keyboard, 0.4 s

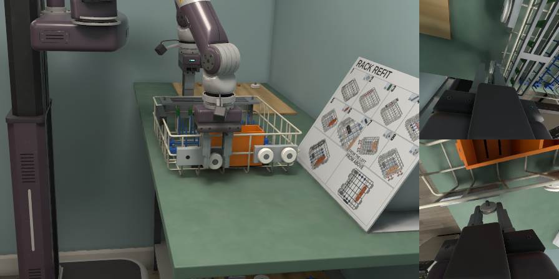R 30 400 1083, 0 100 0, 98 0 20, 34. L -49 356 1535, 0 100 1, 21 1 -98, 20. Base. Camera 459, 1 31 95, 100 -4 0

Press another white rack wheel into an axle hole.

R> a3 w16 x10 L> d2 f1 s9 l1
